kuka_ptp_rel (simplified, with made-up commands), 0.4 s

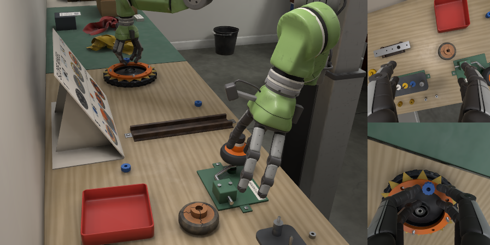R joints 40 13 29 47 145 108 -93, 454 -507 875, 0 -1 -100, -95 -33 1, 31, tips 18 -23 147, 18 24 146, -18 23 146, -18 -24 146. L joints 55 12 12 101 137 148 148, 399 527 1030, 32 -1 -95, -26 -96 -8, 126, tips 18 74 147, 18 -74 147, -18 -74 147, -18 74 147. Torso joints 845. Base. Camera 677 1061 1438, -25 -84 -48, -96 28 1

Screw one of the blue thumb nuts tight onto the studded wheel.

R: PTP_REL {A1 1.61, A2 -1.55, A3 3.73, A4 -2.99, A5 0.65, A6 -0.87, A7 -40.81}
R: GRIP(21.7)
R: SET_thumb({thumb_x 0.0, thumb_y 5.9, thumb_z -1.0})
R: SET_index({index_x 0.0, index_y -3.2, index_z -0.4})
R: SET_middle({middle_x 0.0, middle_y -4.4, middle_z -0.5})
R: SET_ring({ring_x 0.0, ring_y 4.1, ring_z 0.1})
